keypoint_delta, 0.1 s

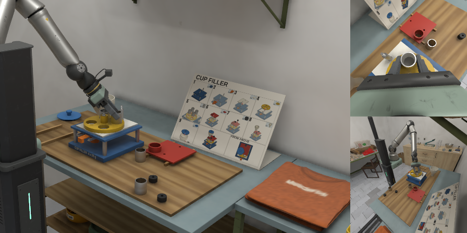R -191 634 1672, 65 76 7, 10 0 -99, 40. Base. Camera 1590, 2 35 94, 100 -5 0

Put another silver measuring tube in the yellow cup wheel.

R500505500504499461496500539 B500500500
